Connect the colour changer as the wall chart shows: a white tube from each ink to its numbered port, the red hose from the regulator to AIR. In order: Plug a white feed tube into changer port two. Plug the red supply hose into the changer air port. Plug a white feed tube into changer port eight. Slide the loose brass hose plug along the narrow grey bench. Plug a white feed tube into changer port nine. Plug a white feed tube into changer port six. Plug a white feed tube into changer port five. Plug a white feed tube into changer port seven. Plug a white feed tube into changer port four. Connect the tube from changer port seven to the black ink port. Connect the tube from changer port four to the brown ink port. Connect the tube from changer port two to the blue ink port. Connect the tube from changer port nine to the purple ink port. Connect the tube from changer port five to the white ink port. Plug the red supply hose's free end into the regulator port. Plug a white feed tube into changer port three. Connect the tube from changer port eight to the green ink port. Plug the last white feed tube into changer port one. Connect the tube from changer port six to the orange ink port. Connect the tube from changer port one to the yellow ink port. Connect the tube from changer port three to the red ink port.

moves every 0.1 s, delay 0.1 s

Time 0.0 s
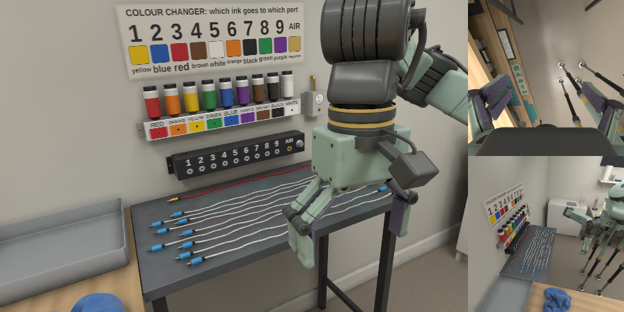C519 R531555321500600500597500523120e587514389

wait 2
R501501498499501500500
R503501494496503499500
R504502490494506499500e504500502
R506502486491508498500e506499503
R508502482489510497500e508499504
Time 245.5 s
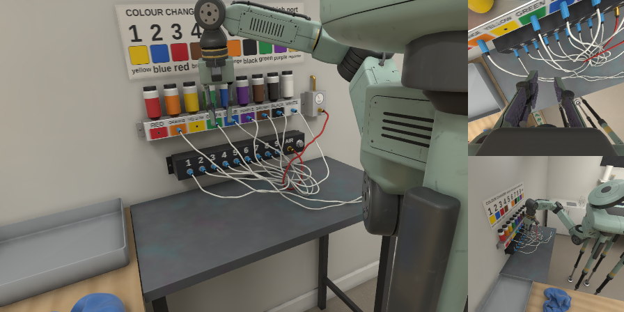C519 R493535433500598518600501498030e578505415

R558505498498518500500e550504485
R557506498499517499500e547505483
R559507497499518499500e547507480
R559507497499518499500e547508477
R559508497498518500500e546509474
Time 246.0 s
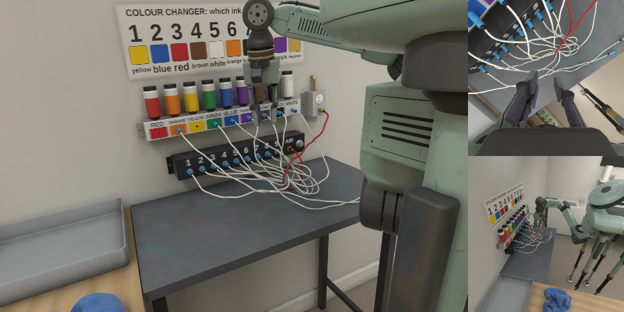C519 R523538431505599516594501467030e603508405

R557509498498518500500
R558510498499518500500
R557511497499518499500
R557511497499518499500e537508461
R556511497499517500500e533503456
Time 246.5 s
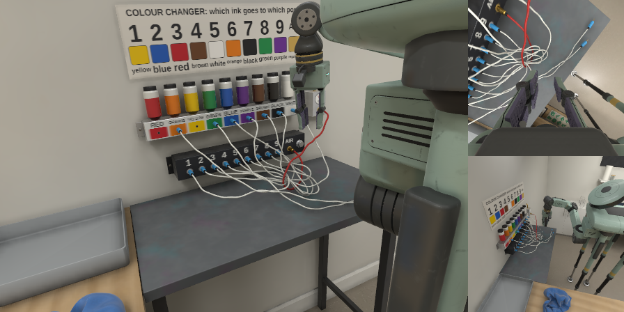C519 R549542430508599513581501442030e621514393

R557511497499517500500e530503453
R558512497499518500500e527506455
R555515497499518500500e520499452
R550524498500518500500e518502455
R542533498500517499500e515511467
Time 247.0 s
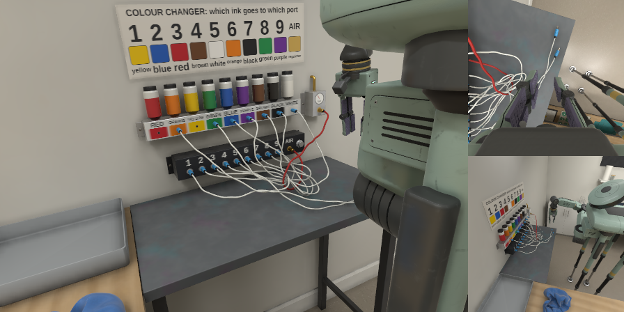C519 R579549428511599508559500419030e636516369

R530544498500517500500e513518479
R518552499499518500500e511519488
R507554499500518500500e507517496
R501552500500516500500e505515501
R500545500500513500500
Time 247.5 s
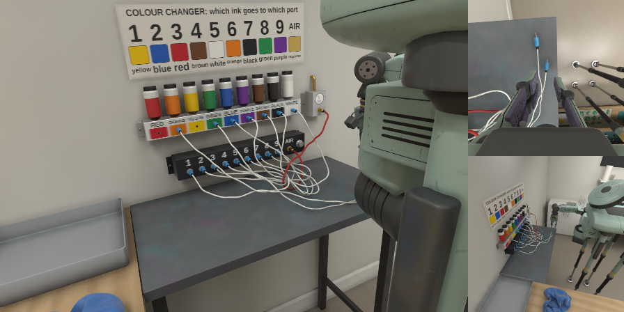C519 R590574428513599504531500405030e642524359

R500536500500510500500
R500525499
R499515500
R500507500
R500502500
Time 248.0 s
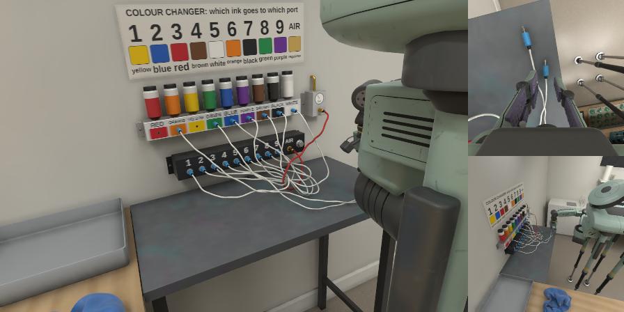C519 R590589428513599502520500402030e644530360

hold
hold
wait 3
R501505500500500500488
R501511499500499500500
R501517499500498500500
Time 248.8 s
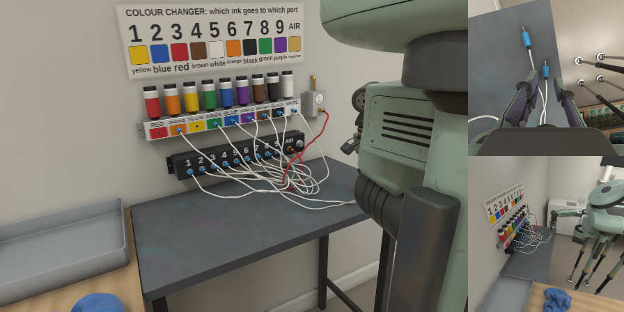C519 R590591427513599502520500402024e644531360

R501520500e502508500
R501517500e502506499
R500511500500499500482e501504500
R499505500
R499502501
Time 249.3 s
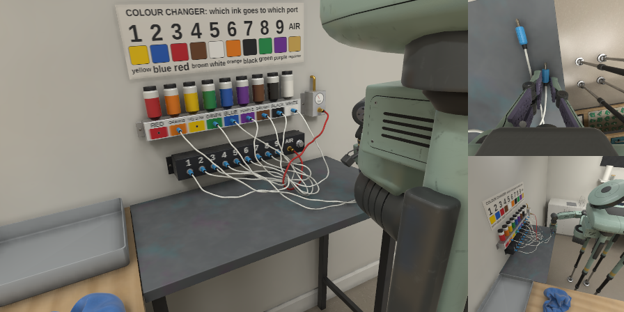C519 R590598427513599503522500403012e645534360

hold
hold
R500495501
R499487501
R498473500500497500500
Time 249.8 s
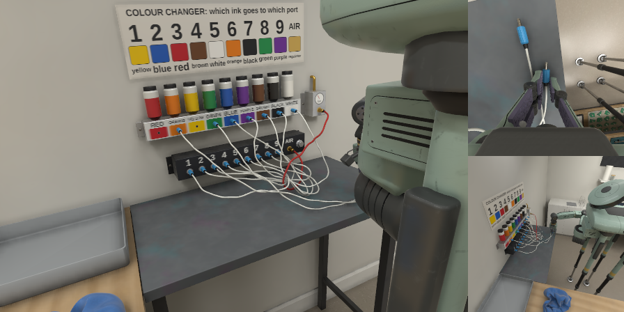C519 R590596428513599503522500403012e645534360

R496461500500492500500
R496452500500487500500e495480497
R496447501500484500500e494479498
R495444501500483500500e494480500
R495444501499483500500e493482504
